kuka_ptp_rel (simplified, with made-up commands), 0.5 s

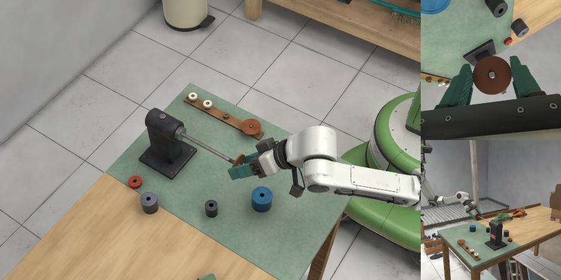R joints -50 34 93 113 -48 -59 45, 692 -316 148, 26 -72 -65, 93 0 37, 57. Torso joints 521. Base. Camera 1308 82 1256, -47 -37 -80, -58 82 -4

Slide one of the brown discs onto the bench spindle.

PTP_REL {A1 4.63, A2 -0.97, A3 -2.87, A4 -1.23, A5 2.02, A6 -0.49, A7 -1.61}
GRIP(46.8)
